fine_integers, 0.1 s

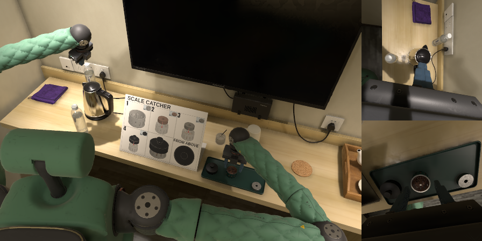R 462 -583 62, -1 0 -100, -34 -94 0, 59. L 815 148 399, 36 28 -89, 85 -50 18, 0. Base. Camera -382 -350 1205, 71 1 -70, 2 -100 0
46221,-58338,6166,30913,-5453,-88,5946,81466,14808,39879,-25685,-15429,-7174,0,0,0,0

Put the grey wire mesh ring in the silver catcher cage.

44189,-61322,6905,30851,-5458,-59,6296,81479,14841,39868,-25686,-15431,-7173,17,-3,-8,-3
